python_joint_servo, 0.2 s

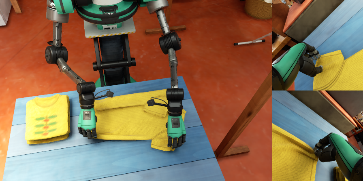R joints 31 18 -30 91 1 -69 39, 603 -148 40, 12 0 -99, 98 -14 12, 0, tips 16 48 121, 22 56 126, 4 54 125, -12 49 122, -28 51 109. L joints 51 15 -28 59 24 -56 9, 696 185 44, 5 0 -100, -99 13 -5, 29, tips 14 -25 124, 22 -69 126, 4 -69 126, -13 -69 122, -28 -72 109. Torso joints 253. Base. Camera 1113 -51 988, -60 11 -79, 18 98 1
right.servo_j([0.547, 0.308, -0.516, 1.589, 0.021, -1.196, 0.688])
right.gripper.move(0.000)
right.move_thumb(0.016, 0.048, 0.121)
right.move_index(0.022, 0.056, 0.126)
right.move_middle(0.004, 0.054, 0.125)
right.move_ring(-0.012, 0.049, 0.122)
right.move_little(-0.028, 0.051, 0.109)
left.servo_j([0.891, 0.262, -0.487, 1.028, 0.412, -0.977, 0.154])
left.gripper.move(0.029)
left.move_thumb(0.014, -0.025, 0.124)
left.move_index(0.022, -0.069, 0.126)
left.move_middle(0.004, -0.069, 0.126)
left.move_ring(-0.013, -0.069, 0.122)
left.move_little(-0.028, -0.072, 0.109)
torso.move(0.253)
base.move(0.000, 0.000, 0.000)

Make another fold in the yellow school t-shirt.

right.move_thumb(0.019, 0.071, 0.108)
right.move_index(0.020, 0.037, 0.118)
right.move_middle(0.005, 0.047, 0.121)
right.move_ring(-0.012, 0.050, 0.122)
right.move_little(-0.028, 0.052, 0.109)
left.servo_j([0.904, 0.247, -0.492, 0.977, 0.423, -0.952, 0.128])
left.gripper.move(0.040)
left.move_thumb(0.015, -0.019, 0.124)
left.move_index(0.022, -0.075, 0.126)
left.move_middle(0.004, -0.074, 0.126)
left.move_ring(-0.012, -0.075, 0.122)
left.move_little(-0.028, -0.077, 0.109)
